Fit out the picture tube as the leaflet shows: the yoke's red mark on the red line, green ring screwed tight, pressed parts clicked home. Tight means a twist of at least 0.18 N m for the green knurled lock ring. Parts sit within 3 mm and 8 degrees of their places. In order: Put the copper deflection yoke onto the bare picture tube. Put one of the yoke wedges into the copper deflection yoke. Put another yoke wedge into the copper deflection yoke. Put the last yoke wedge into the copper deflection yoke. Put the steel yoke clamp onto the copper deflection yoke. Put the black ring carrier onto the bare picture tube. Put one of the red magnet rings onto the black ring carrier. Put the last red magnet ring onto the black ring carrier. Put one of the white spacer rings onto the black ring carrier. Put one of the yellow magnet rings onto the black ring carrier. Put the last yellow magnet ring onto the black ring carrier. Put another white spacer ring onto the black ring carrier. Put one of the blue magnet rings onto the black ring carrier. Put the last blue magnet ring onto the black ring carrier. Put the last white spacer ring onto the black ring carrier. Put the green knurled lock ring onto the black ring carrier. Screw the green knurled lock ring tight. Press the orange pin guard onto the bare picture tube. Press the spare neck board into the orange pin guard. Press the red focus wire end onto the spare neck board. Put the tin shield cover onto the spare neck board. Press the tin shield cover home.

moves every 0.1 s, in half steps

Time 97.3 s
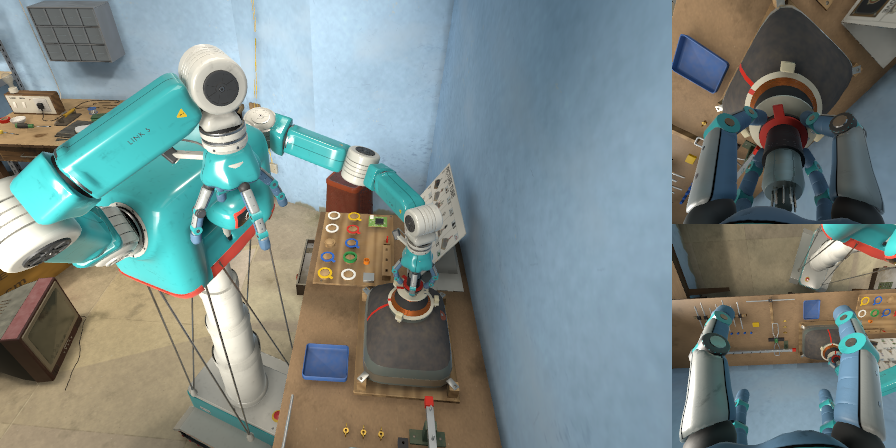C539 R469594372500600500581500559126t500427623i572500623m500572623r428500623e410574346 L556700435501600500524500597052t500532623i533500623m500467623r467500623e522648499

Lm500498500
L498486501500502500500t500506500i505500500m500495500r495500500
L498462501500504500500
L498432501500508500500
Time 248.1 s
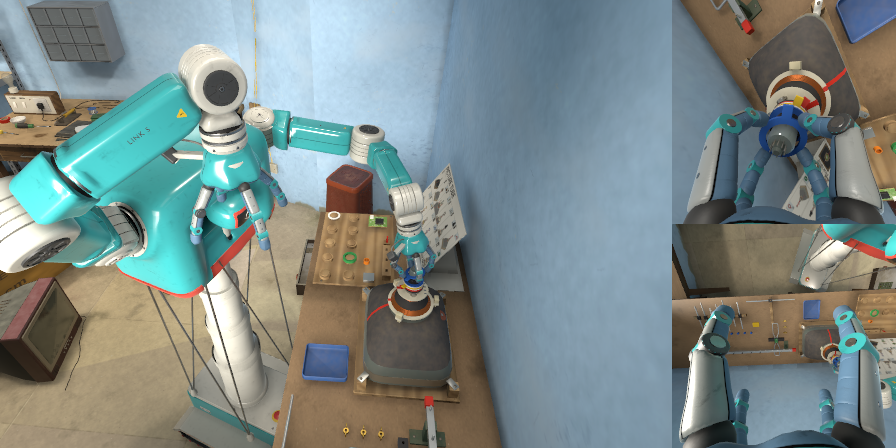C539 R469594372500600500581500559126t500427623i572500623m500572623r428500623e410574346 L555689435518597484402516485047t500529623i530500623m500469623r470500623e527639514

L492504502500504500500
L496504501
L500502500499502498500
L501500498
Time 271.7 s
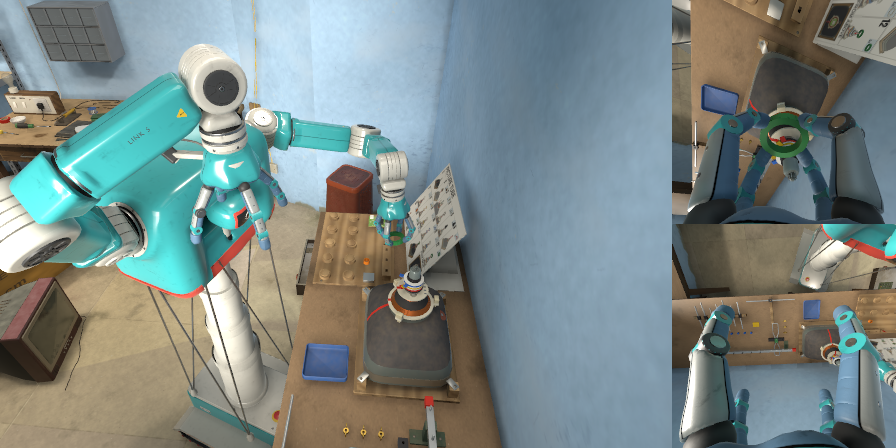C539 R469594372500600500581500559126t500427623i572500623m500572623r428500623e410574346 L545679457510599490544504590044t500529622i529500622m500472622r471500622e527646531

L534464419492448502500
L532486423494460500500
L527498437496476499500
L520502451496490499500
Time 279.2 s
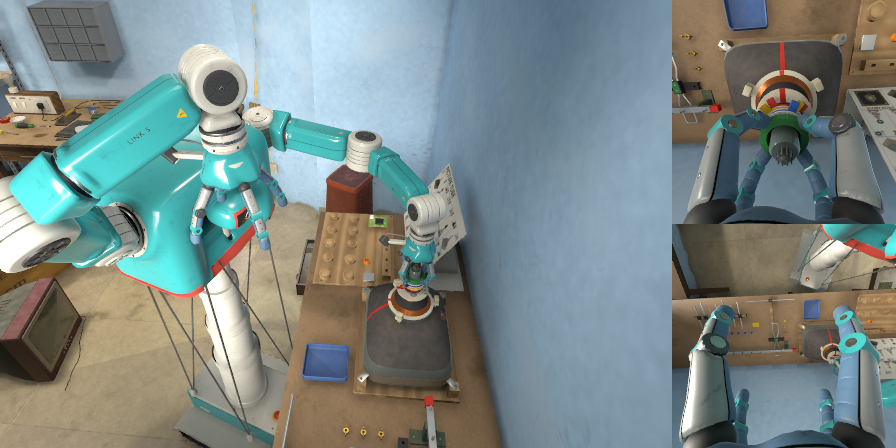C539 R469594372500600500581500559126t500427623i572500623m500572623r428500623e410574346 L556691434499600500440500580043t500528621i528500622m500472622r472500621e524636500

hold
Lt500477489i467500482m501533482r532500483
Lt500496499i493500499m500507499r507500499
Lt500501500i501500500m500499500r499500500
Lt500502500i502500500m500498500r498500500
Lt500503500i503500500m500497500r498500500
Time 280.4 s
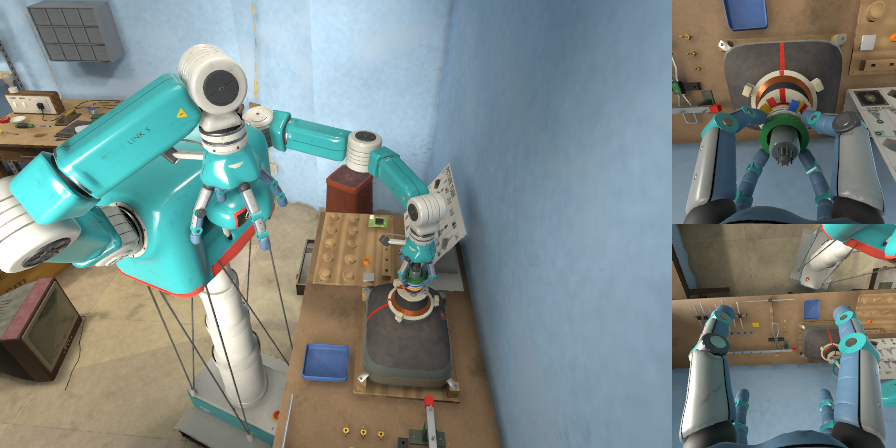C539 R469594372500600500581500559126t500427623i572500623m500572623r428500623e410574346 L556691434499600500438500579055t500534622i534500623m500466623r466500622e524636499

L498490501500440500500
L499486502502404499500
L499490502502390499500m500499500r499500500
L498496501502384499500
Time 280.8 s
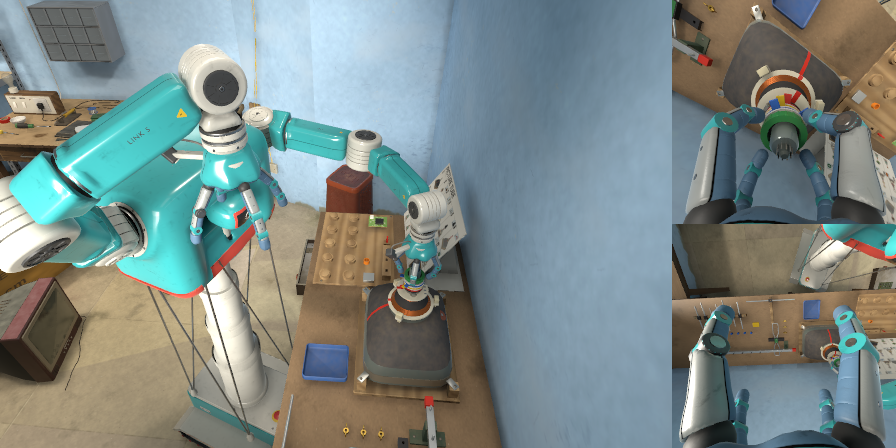C539 R469594372500600500581500559126t500427623i572500623m500572623r428500623e410574346 L556690434499600500402499519058t500536623i536500623m500464623r465500623e524636499

L500498500502382499500
L501498502499382498500
L499498502499382498500
L497498503502384499500
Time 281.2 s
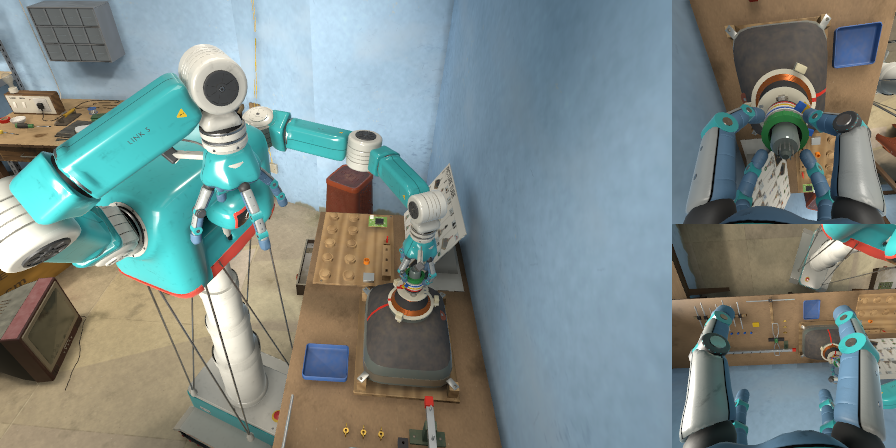C539 R469594372500600500581500559126t500427623i572500623m500572623r428500623e410574346 L556690435499600500424499435058t500536623i536500623m500464623r464500623e524636500

L496496501502384499500
L498496499502382499500
L498496501500382500500e500510500
L498498501499384498500
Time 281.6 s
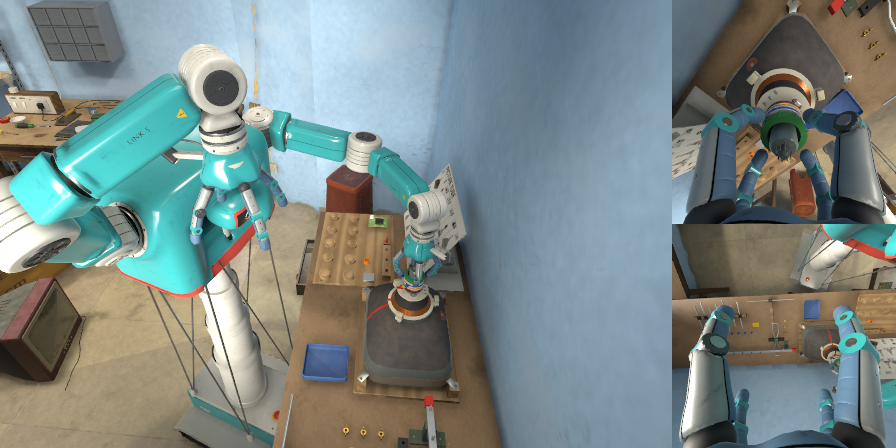C539 R469594372500600500581500559126t500427623i572500623m500572623r428500623e410574346 L556690434499600500502500400058t500536623i536500623m500464623r464500623e524637500

L499498502502382499500
L498496501502382499500
L498496501502382499500
L498498501502384499500
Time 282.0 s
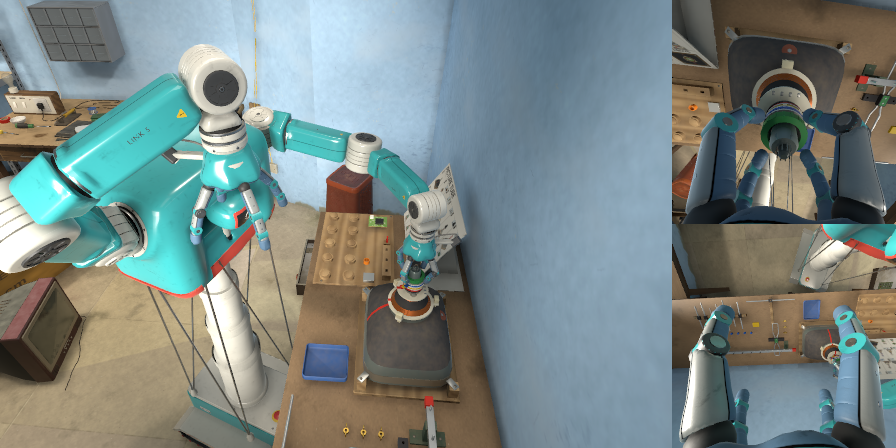C539 R469594371500600500581500559126t500427623i572500623m500572623r428500623e410574346 L556690434499600500579501439058t500536623i536500623m500464623r464500623e524638500

L498498501502382499500
L498498501502382499500
L498498501502382499500
L496496501501382498500
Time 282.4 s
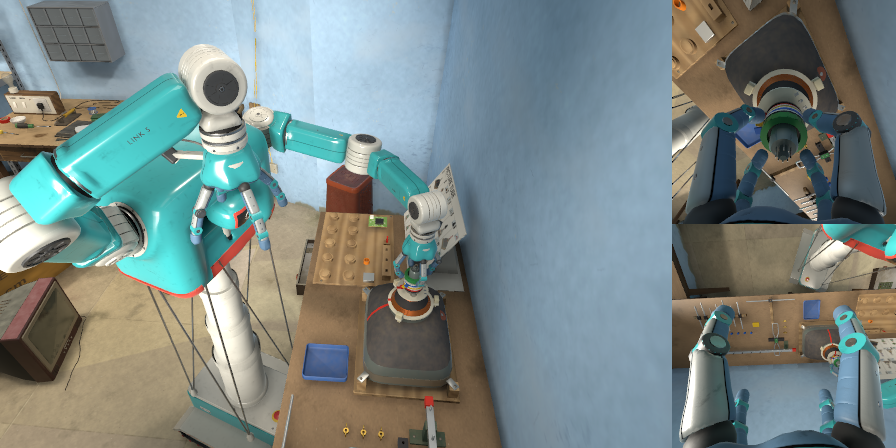C539 R469594372500600500581500559126t500427623i572500623m500572623r428500623e410574346 L556690434499600500597501524058t500536623i536500623m500464623r464500623e523638499

L498496501501384498500e498512501
L498496501500382500500
L498498499500382500500
L500498500502384499500
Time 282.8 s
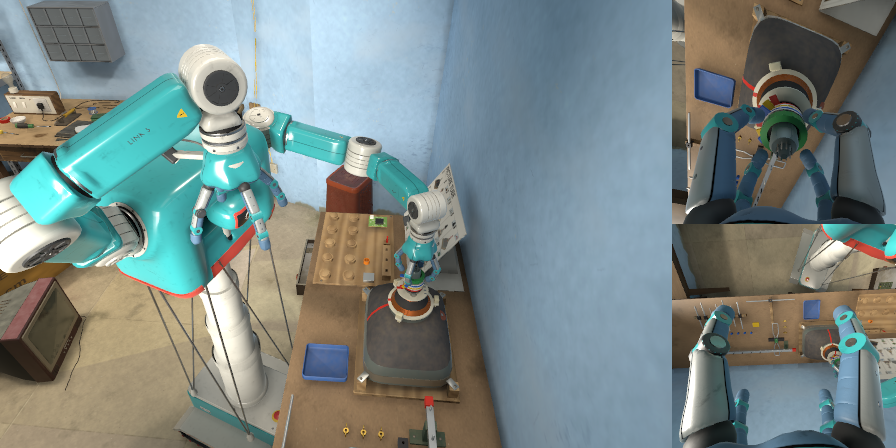C539 R469594372500600500581500559126t500427623i572500623m500572623r428500623e410574346 L556690434499600500543500590058t500536623i536500623m500464623r464500623e523640499

L498498501502386499500
L499496502500406500500t500496500i494500500m500505500r505500500
L499496502500450500500
Lt500496500m500505500
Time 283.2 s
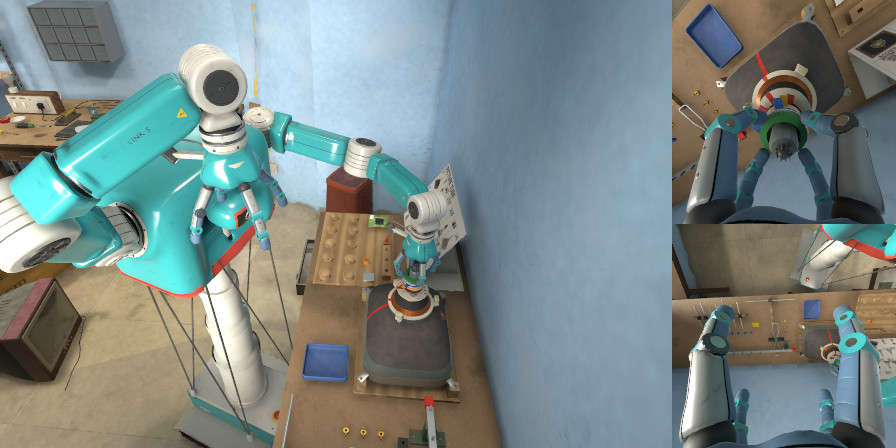C539 R469594372500600500581500559126t500427623i572500623m500572623r428500623e410574346 L556690434499600500490500599051t500532623i532500623m500468623r468500623e523641499

L498496501500498500500t500496500i494500500m500505500r505500500
Lt500496500m500505500r504500500
Lt500496500i499500499r502500500
Lt500489496i482500493m500518493r517500494
Lt500475488i463500478m500537479r536500480
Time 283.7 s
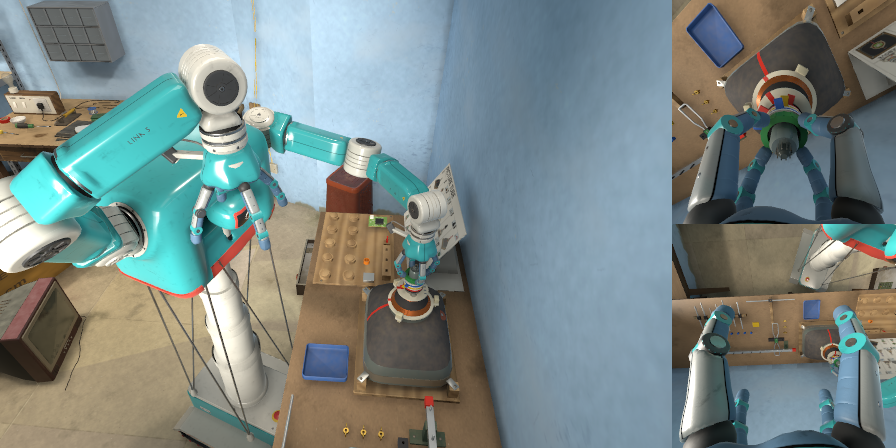C539 R469594372500600500581500559126t500427623i572500623m500572623r428500623e410574346 L556690434499600500490500599044t500529623i528500623m500471623r471500623e523641499

L498502501t500466479i453500464m500547464r546500465
L498514501t500470482i459500470m500542469r542500470
L499524502500518500500t500474484i461500472m500537473r539500473
L499524502500562500500t500477487i463500476m500535477r536500477
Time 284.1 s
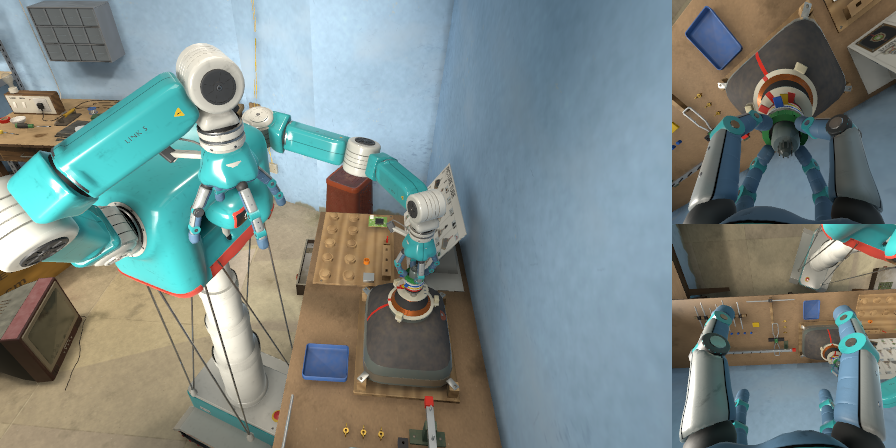C539 R468594372500600500581500559126t500427623i572500623m500572623r428500623e410574346 L555689434500600499501501600036t500525621i526500622m500475622r473500622e523641499

L499524502501600502500t500478488i465500478m500533479r535500479
L501524502502616501500t500479489i466500479m500533480r534500480
L501524504501618502500m500532480
L499526504501620502500
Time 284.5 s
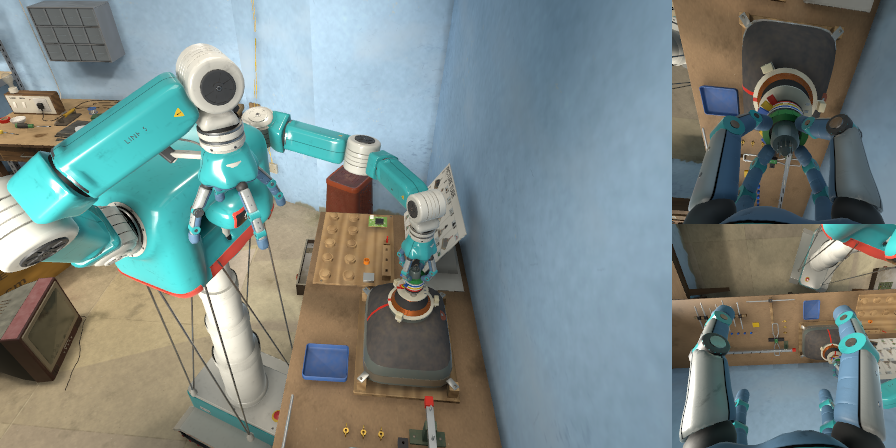C539 R468594372500600500581500559126t500427623i572500623m500572623r428500623e410574346 L555689434499600499577501564036t500525621i526500622m500476622r473500622e523639499

L499526502500618500500i466500480r533500481
L501526502501618502500
L501526502501618502500
L501526502501618502500
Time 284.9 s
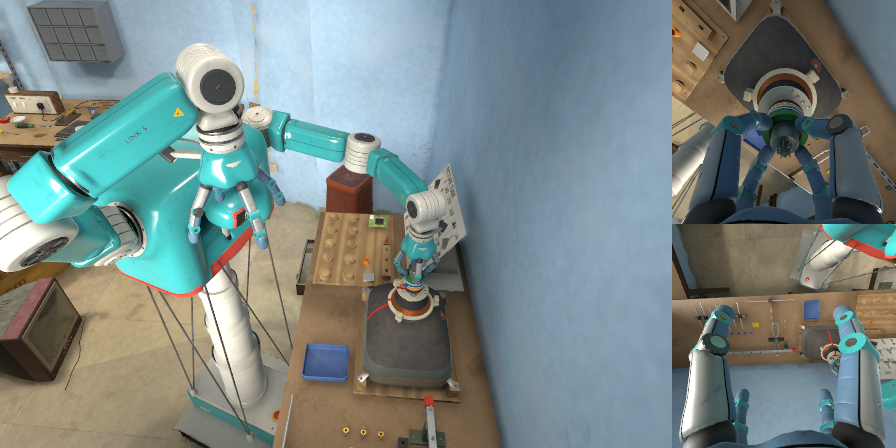C539 R468594372500600500581500559126t500427623i572500623m500572623r428500623e410574346 L555689434500600500598500481036t500525621i526500622m500476622r473500622e523638499

L501526502499620502500
L500526500499620502500
L500526500501620502500
L500526500499618502500
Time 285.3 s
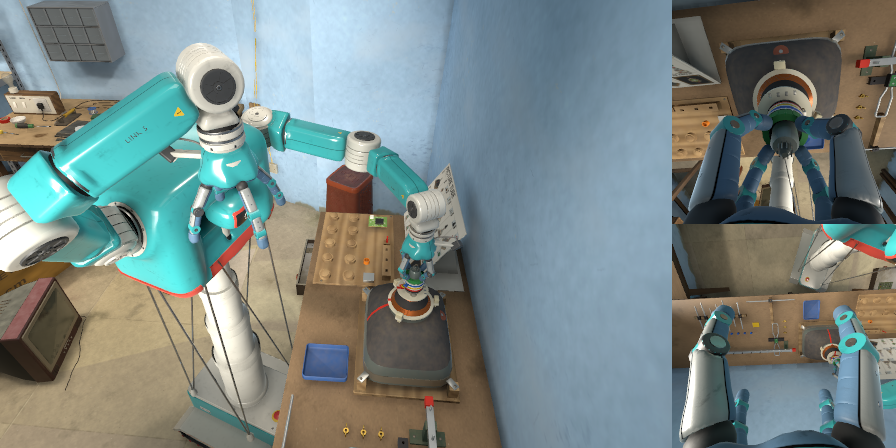C539 R468594372500600500581500559126t500427623i572500623m500572623r428500623e410574346 L556689435500600500547500412036t500525621i526500622m500476622r473500622e524637499

L498526501499620502500e501518502
L498526499499620502500
L498526499501618504500
L498526499501620504500
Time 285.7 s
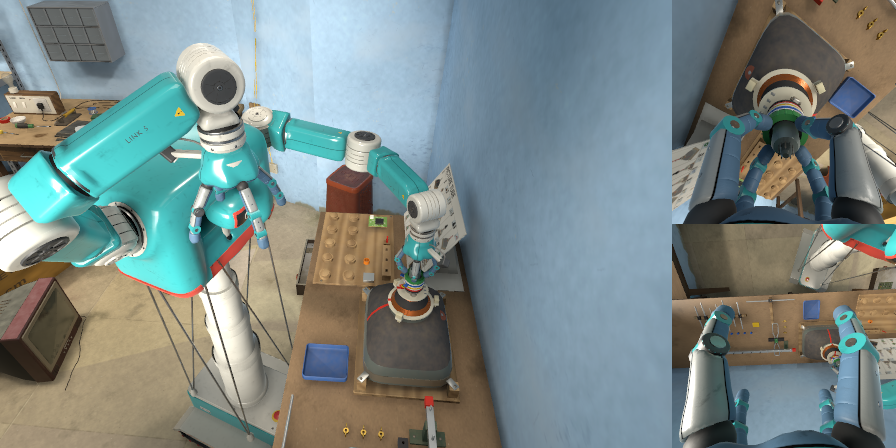C539 R468594372500600500581500559126t500427623i572500623m500572623r428500623e410574346 L556689435500600500461500408036t500525621i526500622m500476622r473500622e524637499

L496526499499620504500
L496524501499620504500
L496524501501620502500
L496524501501618502500
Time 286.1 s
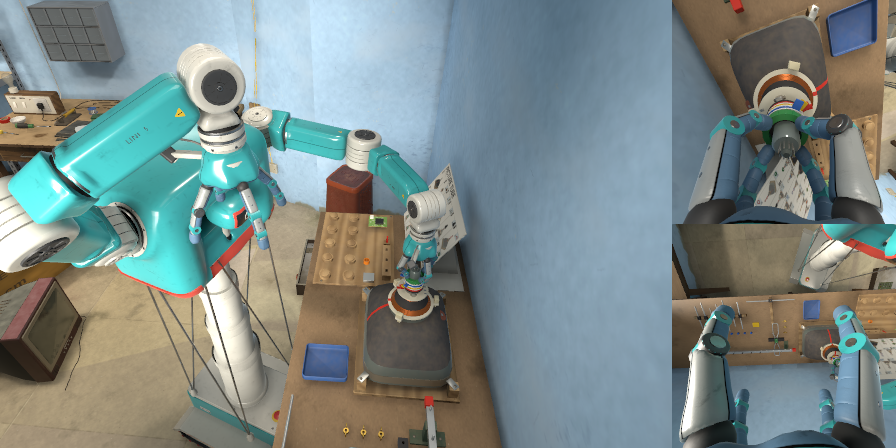C539 R468594372500600500581500559126t500427623i572500623m500572623r428500623e410574346 L556689434501600499404501472036t500525621i526500622m500476622r473500622e524636500

L496524501501620504500
L494524502501620504500
L495524503501620502500
L495524503502618501500
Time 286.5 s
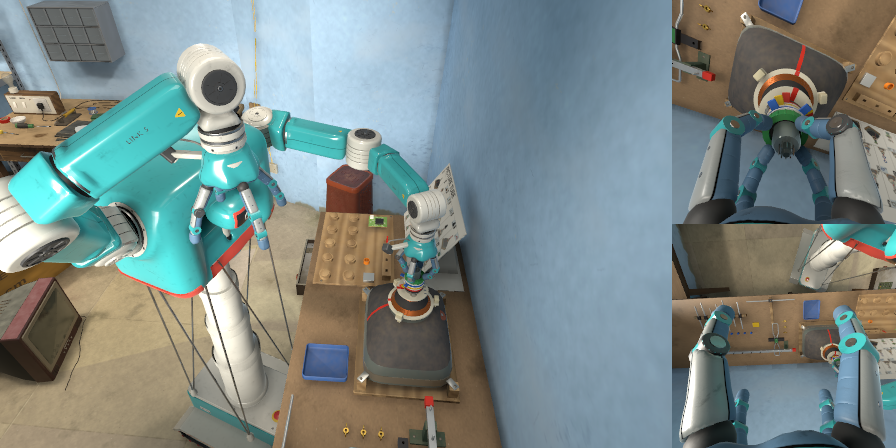C539 R468594372500600500581500559126t500427623i572500623m500572623r428500623e410574346 L556689434500600499418501557036t500525621i526500622m500476622r473500622e524635500

L495522503503600503500
L497512505503556503500
L497506505
hold
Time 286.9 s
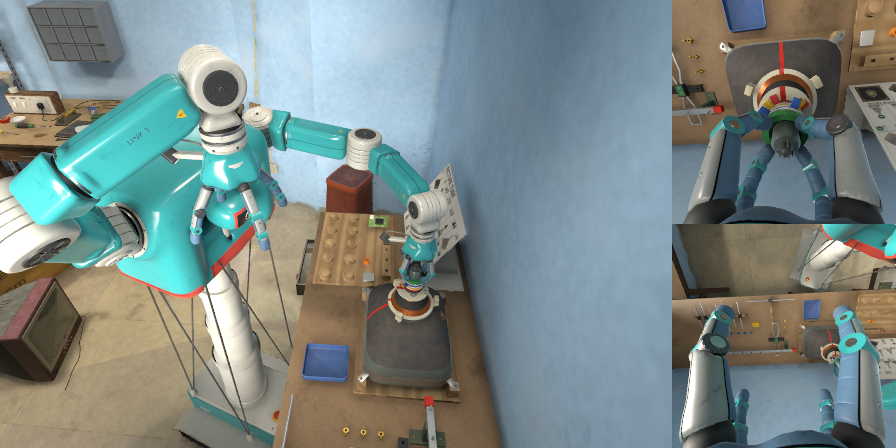C539 R469594371500600500581500559126t500427623i572500623m500572623r428500623e410574346 L556689434499600500443500582036t500525621i526500622m500476622r473500622e524634499

Lt500479489i467500480m500531481
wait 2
L500498500500500500500t500480490i467500481m500530482r532500482
hold
L498498501
hold
Li468500481r531500482
Lt500488495i478500490m500520490r522500490
Lt500501500i497500498m500502498r504500498
Lt500510502i509500501m500489501r491500501
